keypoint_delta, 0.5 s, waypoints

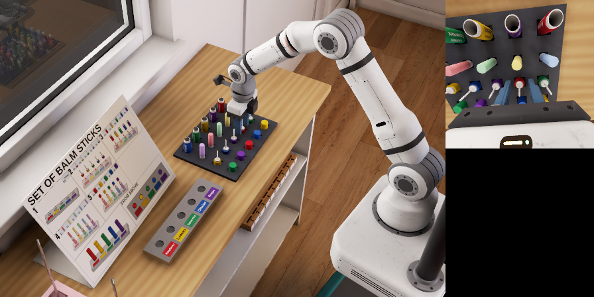R 58 1318 1372, 0 100 -1, 49 0 87, 36. Camera 2148, 0 72 70, 100 0 0

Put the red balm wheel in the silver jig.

R500503500518500531483500469
